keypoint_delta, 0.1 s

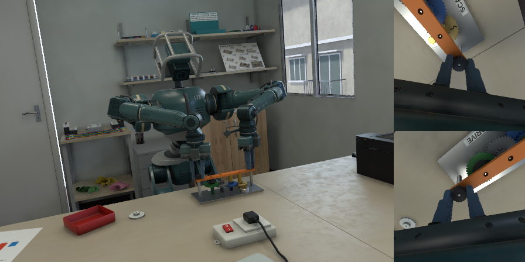R -33 387 1276, -1 100 0, 100 1 -8, 25. L 175 385 1347, 0 100 0, 49 0 87, 23. Base. Camera 1233, -2 17 99, 100 10 0

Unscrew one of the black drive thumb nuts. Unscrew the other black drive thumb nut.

R498500501517500483485500518 L501500501478500494521500506 B500500500
